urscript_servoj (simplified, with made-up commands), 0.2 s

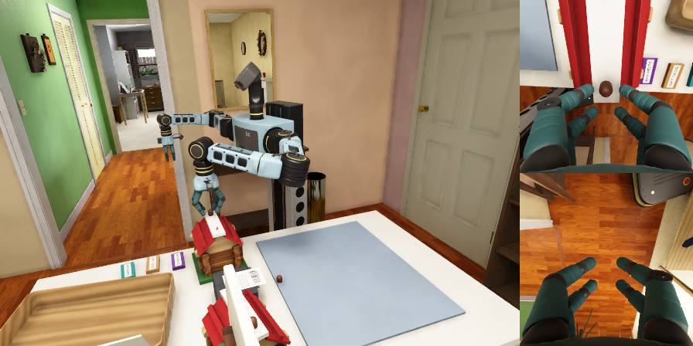R joints 94 109 -86 108 91 -98 -76, 310 -539 160, 0 0 -100, 26 96 0, 26, tips 18 -21 131, 19 21 131, -19 22 131, -19 -21 131. L joints 86 61 -74 113 -87 103 36, 435 246 187, 0 0 -100, 96 -27 0, 33, tips 18 25 131, 19 -24 131, -19 -20 131, -19 20 131. Torso joints 655. Base. Camera 806 1146 674, -51 -78 -36, -82 56 -5
right: servoj([1.6430, 1.9014, -1.5086, 1.8847, 1.5870, -1.7033, -1.3202])
right: rq_move(195)
right: set_thumb([0.018, -0.021, 0.131])
right: set_index([0.019, 0.021, 0.131])
right: set_middle([-0.019, 0.022, 0.131])
right: set_ring([-0.019, -0.021, 0.131])
left: servoj([1.5011, 1.0613, -1.2873, 1.9637, -1.5194, 1.7899, 0.6308])
left: rq_move(180)
left: set_thumb([0.018, 0.025, 0.131])
left: set_index([0.019, -0.024, 0.131])
left: set_middle([-0.019, -0.020, 0.131])
left: set_ring([-0.019, 0.020, 0.131])
set_torso([0.655])
set_base([0.000, 0.000, 0.0000])

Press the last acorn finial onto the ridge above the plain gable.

right: set_middle([-0.019, 0.021, 0.131])
left: rq_move(187)
left: set_thumb([0.018, 0.023, 0.131])
left: set_index([0.019, -0.023, 0.131])
left: set_middle([-0.019, -0.022, 0.131])
left: set_ring([-0.019, 0.023, 0.131])
set_base([0.000, 0.000, -0.0001])
